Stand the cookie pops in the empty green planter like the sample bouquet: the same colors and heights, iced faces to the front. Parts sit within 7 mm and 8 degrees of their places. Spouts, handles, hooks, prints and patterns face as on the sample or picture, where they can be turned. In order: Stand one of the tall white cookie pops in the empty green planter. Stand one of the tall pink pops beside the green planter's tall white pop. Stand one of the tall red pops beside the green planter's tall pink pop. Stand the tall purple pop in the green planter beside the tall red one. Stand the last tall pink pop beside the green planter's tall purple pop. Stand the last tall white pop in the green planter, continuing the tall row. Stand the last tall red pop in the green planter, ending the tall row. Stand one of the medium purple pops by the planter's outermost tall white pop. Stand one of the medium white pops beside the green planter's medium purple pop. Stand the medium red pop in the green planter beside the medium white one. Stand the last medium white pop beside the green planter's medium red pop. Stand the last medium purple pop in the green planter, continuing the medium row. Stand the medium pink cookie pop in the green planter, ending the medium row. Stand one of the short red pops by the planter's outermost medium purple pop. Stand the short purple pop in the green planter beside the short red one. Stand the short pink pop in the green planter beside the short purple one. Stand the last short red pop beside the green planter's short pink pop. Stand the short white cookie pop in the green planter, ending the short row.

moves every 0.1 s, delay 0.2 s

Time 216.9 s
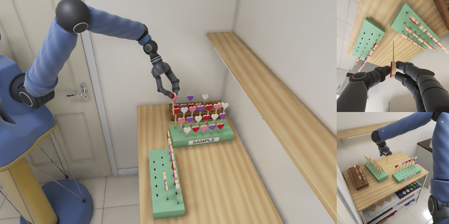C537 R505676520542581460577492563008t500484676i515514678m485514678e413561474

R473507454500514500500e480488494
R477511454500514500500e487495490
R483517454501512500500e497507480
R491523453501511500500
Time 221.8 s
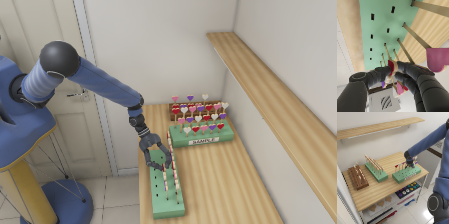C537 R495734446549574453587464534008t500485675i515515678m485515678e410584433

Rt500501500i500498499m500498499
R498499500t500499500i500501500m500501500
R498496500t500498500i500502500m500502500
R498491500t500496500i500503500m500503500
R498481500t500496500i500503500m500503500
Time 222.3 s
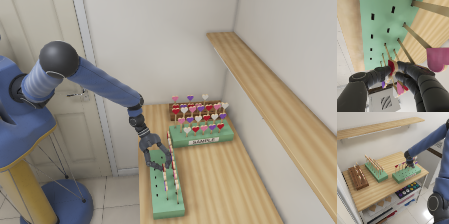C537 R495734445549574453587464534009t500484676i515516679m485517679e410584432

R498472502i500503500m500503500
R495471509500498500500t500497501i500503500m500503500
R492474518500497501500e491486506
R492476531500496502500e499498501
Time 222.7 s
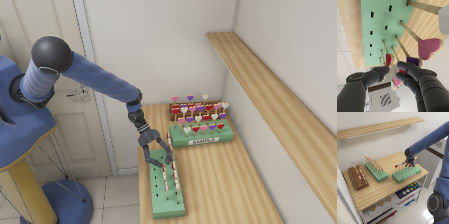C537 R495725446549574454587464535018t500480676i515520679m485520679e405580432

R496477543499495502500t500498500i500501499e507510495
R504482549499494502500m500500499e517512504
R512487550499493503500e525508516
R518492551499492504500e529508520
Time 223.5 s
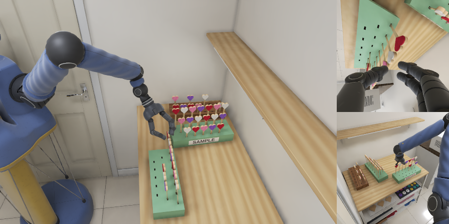C537 R500712481551577461582472550022t500477676i515522678m485521678e413579441

R523496547500488504500e523513517
R523495547500487505500e521511517
R523495547499486505500e522513517
R523496547499485505500e522514518
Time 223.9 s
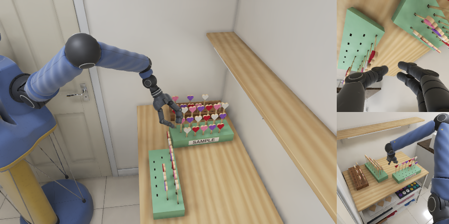C537 R511711503551580468574478563022t500477676i515522678m485521678e424584450

R523497547499485505500e521514519
R523497547499485505500e521514521
R523498547500485506500e521513524
R524500547500485506500e520512527
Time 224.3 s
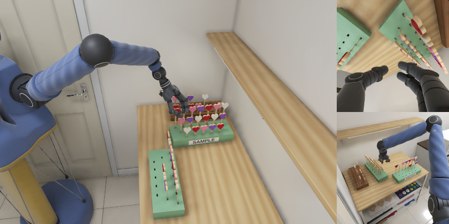C537 R523710527549584478559487580022t500477676i515522678m485521678e433588460

R524501547500484505500e519512530
R524501546499485505500e519511533
R525501546499485505500e518510537
R525504545500486505500e517510540
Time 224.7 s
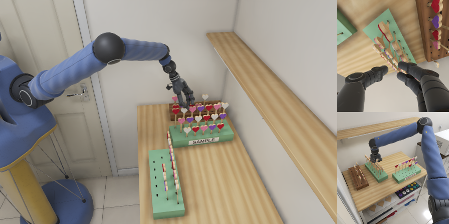C537 R534712548544589487540494591022t500477676i515522678m485521678e441591473

R524505544500487505500
R524506543500487504500
R524507543500488504500
R524508543500489504500
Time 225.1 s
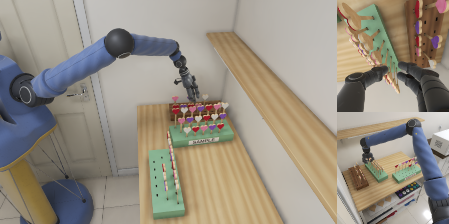C537 R545714569538592493521498598022t500477676i515522678m485521678e447594492

R524509543500490503500
R524509541500491502500
R523509540500492502500
R520509536500493502500
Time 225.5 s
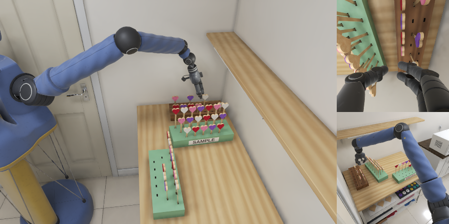C537 R555719586533594497507500600022t500477676i515522678m485521678e452599513

R516509530501494501500
R513507523501496501500
R510506517500497500500
R506505512500498500500
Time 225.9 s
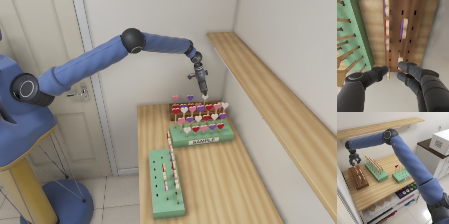C537 R565725603529596500496501600022t500477676i515522678m485521678e454607533

R503503507
R500500503501499500500
hold
R498498499
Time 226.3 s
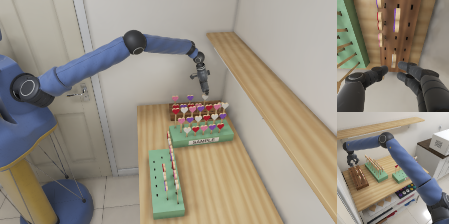C537 R568727608528596501493501600022t500477676i515522678m485521678e455612542

hold
hold
R497503500500500499500
R496510500501500499500
R496516499
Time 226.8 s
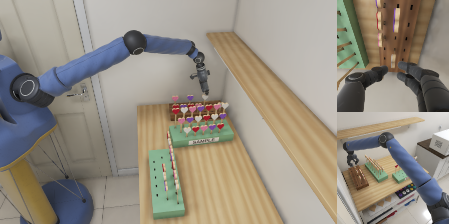C537 R568727608528596501492501600022t500477676i515522678m485521678e455612542

R498518498t500501500i500499500m500499500
R498514499t500504500i500496500m500496500
R498508500
R498502501t500504500i500496500m500496500
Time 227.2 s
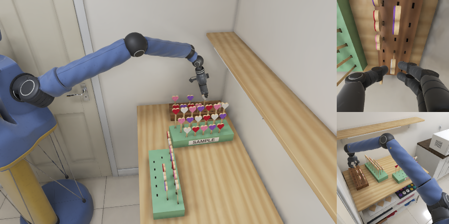C537 R568734608528596502493500600022t500477676i515522678m485521678e457615541

R498499501t500504500i500496500m500496500
R498497501t500504500i500496500m500496500
Rt500504500i500496500m500496500
Rt500499500i500495500m500495500
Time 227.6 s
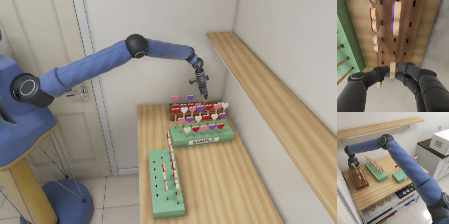C537 R568737609528596502492500600013t500482676i515517678m485517678e457617541

Rt500502499i500498499m500498499
Rt500506497i500497498m500497498
Rt500511496i500496498m500496498
hold
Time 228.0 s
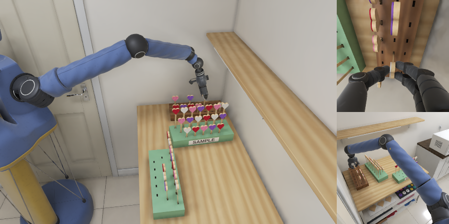C537 R568737609528596502492500600010t500482677i515514678m485514678e457617541

R497497499t500508497i500495498m500495498
Ri500494498m500494498
hold
hold
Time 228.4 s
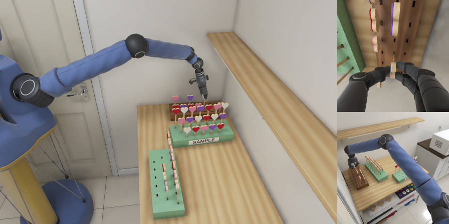C537 R567737609528596502492500600008t500485676i515515678m485514678e457617541

R498494500
R498489500
R498483499
R498478499
R498472500
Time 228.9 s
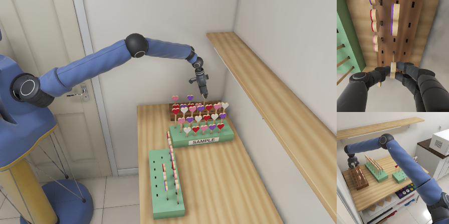C537 R567735609528596502493500600008t500485676i515515678m485514678e457616541

R497467499e494491507
R492461496500502499500e492484502
R483458493500505499500
R472459488500507500500
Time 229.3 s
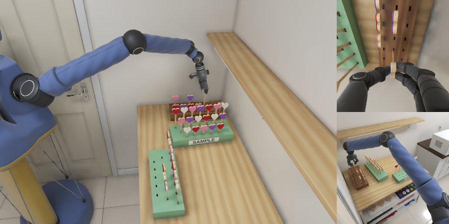C537 R567724609528596503492500600008t500485676i515515678m485514678e454610540

R464463483500508500500
R459470479500509500500
R456475476500510500500
R454479474500512500500
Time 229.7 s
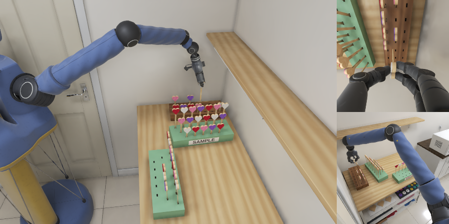C537 R557708604530595501502499600008t500485676i515515678m485514678e449596529

R454483473501513500500
R455486471501513500500
R456489468500514501500
R457492465500515501500e493494469
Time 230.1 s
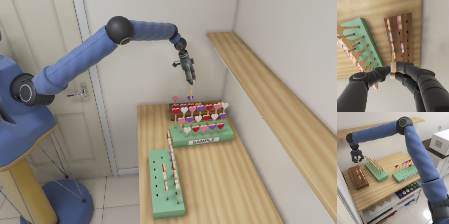C537 R537699593531595497518497598008t500485676i515515678m485514678e444587510

R459494464500516500500
R461496462501517500500e494499467
R463499459501517501500e487490473
R465502457500517500500e486490474
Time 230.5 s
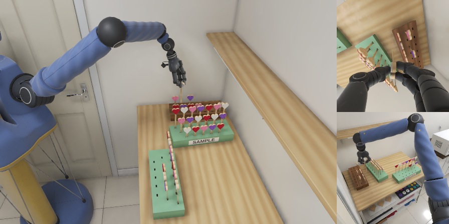C537 R522695580531595493536495593008t500485676i515515678m485514678e440583493

R466503457500518500500e489496472
R468505455501518500500e484491475
R471506453501518500500e483491474
R472506453501517500500e489501469
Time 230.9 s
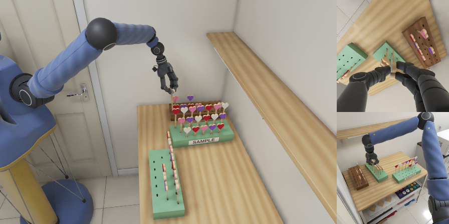C537 R504696560529595487561492579008t500485676i515515678m485514678e434580478

R475508453500517500500e490505468
R480509451500516500500e486501472
R485509450500515500500e486501471
R492508449501514500500e488506469
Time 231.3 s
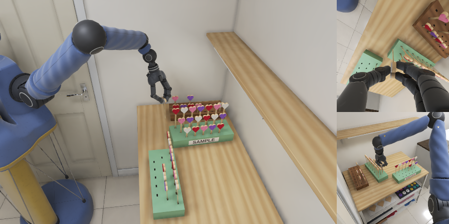C537 R493699539526595482579489560008t500485676i515515678m485514678e426577463

R499508447501514500500
R502508447500513500500
R502508447500511500500
R501509448500510500500
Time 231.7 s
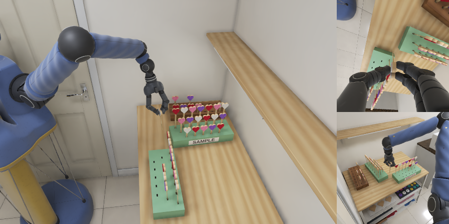C537 R490704517522595479590488541008t500485676i515515678m485514678e418579449

R500509448500509499500e485504477
R500509448500508499500
R500509449500507499500
R501510451500506499500
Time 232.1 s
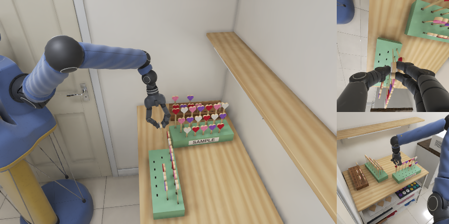C537 R491709493519595476596488527008t500485676i515515678m485514678e411581436

R500510455500505500500
R499510462499505500500
R500510469499504499500
R500510476500503499500
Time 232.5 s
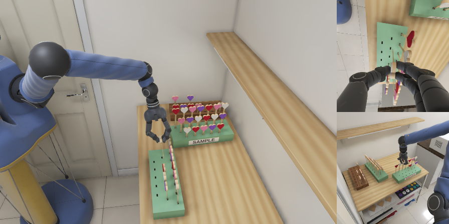C537 R491713474517595476597487518008t500485676i515515678m485514678e403583427

R499509482500502500500
R499507489
R499505496
hold
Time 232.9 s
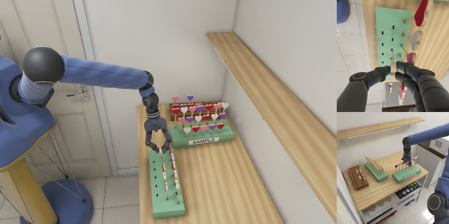C537 R492719460516595475598487513007t500485676i515515678m485514678e401585423

hold
R499498500
hold
hold
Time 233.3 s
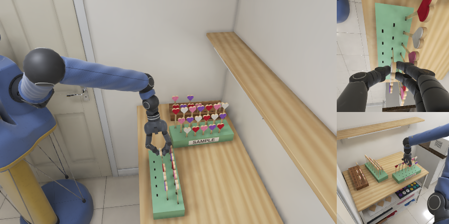C537 R492721458516595474598487512007t500485676i515515678m485514678e401585423

hold
R499499501
R499499502
hold
R499499501
R499499500
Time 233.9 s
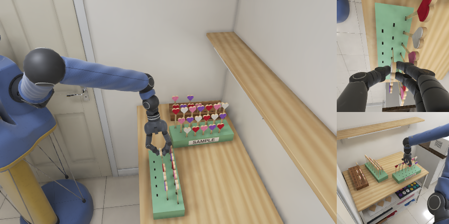C537 R492721458516595474598487512007t500485676i515515678m485514678e401585423

hold
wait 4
R498504499
R498508498
R498509498
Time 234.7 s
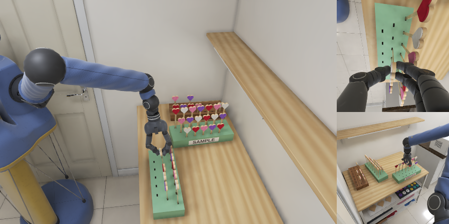C537 R492721458516595474598487512007t500485676i515515678m485514678e401586423

R499508499500500499500
R499507500501499494500
R499507501501497489500
R498507501501496488500t500506498i500493497m500493497
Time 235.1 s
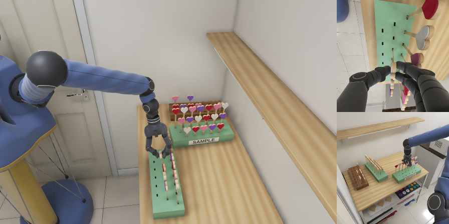C537 R492725458516595474598487512007t500485676i515515678m485514678e403588422

R500508502501495489500
R502510501501496490500
R502511501501496490500
R501512501501497491500
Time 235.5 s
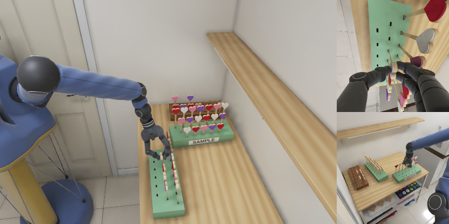C537 R493729458533592477594471518007t500485676i515515678m485515678e398590416

R499511501501498493500
R499506501500499495500
hold
hold
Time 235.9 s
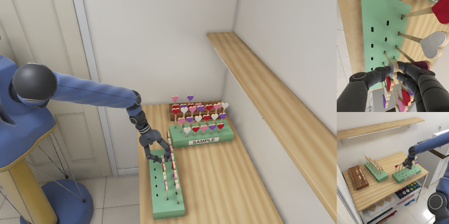C537 R494735458544587479589460521008t500485675i515515678m485516678e396593412

Rt500505499m500490496
Rt500504499i500494498m500492497
R499499500t500501499i500498499m500497499
R499498500t500499500i500501500m500501500
R499495501t500498500i500502500m500502500
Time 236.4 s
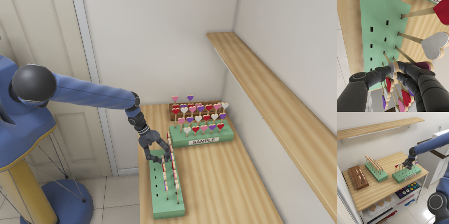C537 R494735458546586479588458522009t500485676i515515678m485516678e396594412

R499490501500500500500t500497500i500503500m500503500
R498481501t500497500i500503500m500503500
R498473502t500497500i500503500m500503500
R495472509500498500500t500497501i500503500
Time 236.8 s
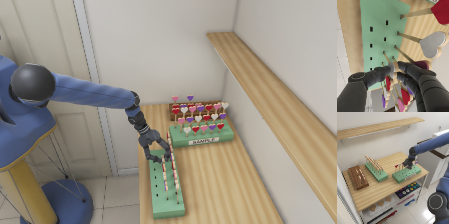C537 R494734458546586479588458522013t500482676i515518678m485519679e394593412

R493474519499496501500t500497501
R493475533498494502500
R495477544497492502500t500498500m500500499e515499510
R501481550497490502500
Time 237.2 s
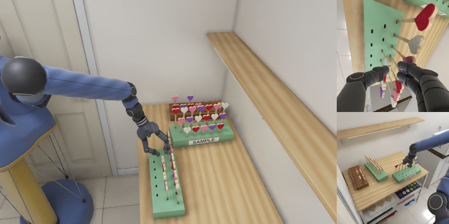C537 R492722462546586480588459525020t500479676i515521678m485522679e389587413

R508486551497489502500
R513490551497488503500
R517493552497487503500
R519494551497486503500
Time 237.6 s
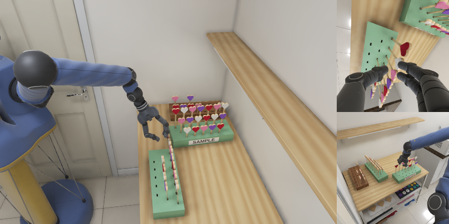C537 R492714483546587483584463539022t500477676i515522678m485521678e398586420

R520495550496485503500
R520496549496484503500e535510527
R520496549496483503500e533510528
R520496549496483503500e532511528
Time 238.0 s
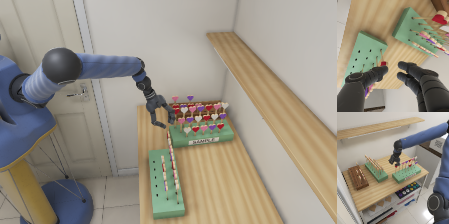C537 R501712505544589488576470557022t500477676i515522678m485521678e414589431

R519497549496483503500e531512529
R519497548497483503500e529512530
R518498548497483503500e527511531
R517499545497484502500e524509532
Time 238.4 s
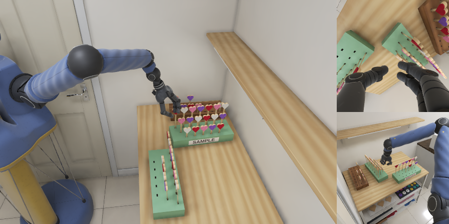C537 R510711528541591492560479577022t500477676i515522678m485521678e428592445

R516500543497485502500e522507533
R515500541497485502500e520505535
R515502540497486502500e520510533
R515503539498487502500e523521528
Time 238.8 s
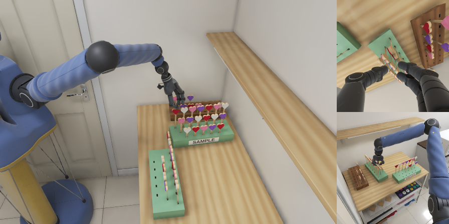C537 R519712548538593496541487590022t500477676i515522678m485521678e438594461

R515504538498488502500e523523528
R514505536498489502500e519515533
R513506538498490501500e514506540
R513507539498490501500
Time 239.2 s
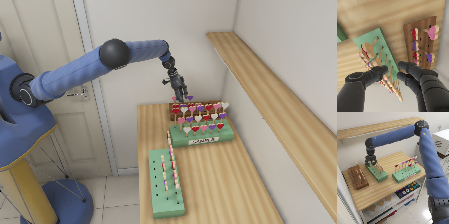C537 R526714566534594499523493597022t500477676i515522678m485521678e447599476

R513508539498490502500
R514509540499491501500
R515511540499491501500
R513511536499492501500
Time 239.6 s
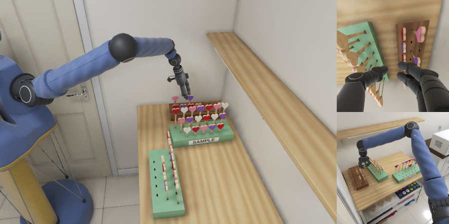C537 R533718584531595500508498600022t500477676i515522678m485521678e451599495

R511510531499494501500
R508508524500496500500
R505507518500497500500
R503505510
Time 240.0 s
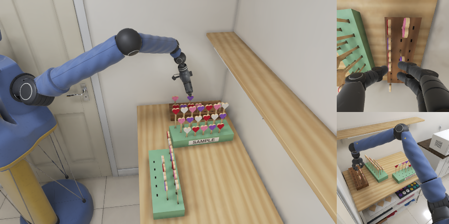C537 R539724600528596500496501600022t500477676i515522678m485521678e453601515

R501503506501498499500
R500501503
R499499500
hold
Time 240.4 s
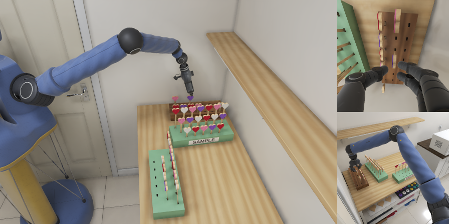C537 R541727606528596501493501600022t500477676i515522678m485521678e454603522

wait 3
R498497499
R498497498
hold
hold
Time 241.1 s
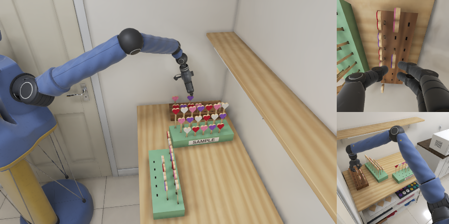C537 R541728606528596502492500600022t500477676i515522678m485521678e454603522

hold
R497504500500500501500
R496511500
R497517500
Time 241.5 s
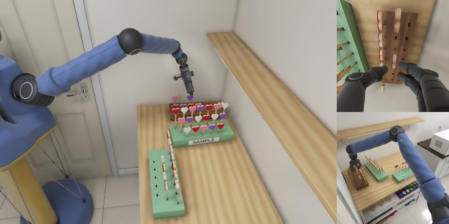C537 R541728606528596502492500600022t500477676i515522678m485521678e454603521

R498518500t500504500i500495500m500496500
R498513499t500505500m500495500
R498506499i500495500
R497501500t500505500i500494500m500495500
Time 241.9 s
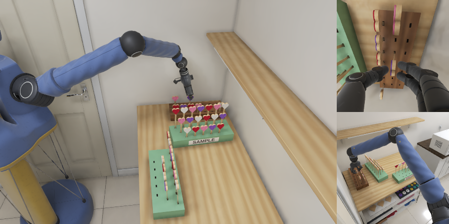C537 R541736606527596502492501600018t500479676i515520678m485520678e456607523

R498499501t500505500i500494500m500495500
R498498501t500505500i500494500m500495500
Rt500502499i500498499m500499499
Rt500505497i500496497m500497498
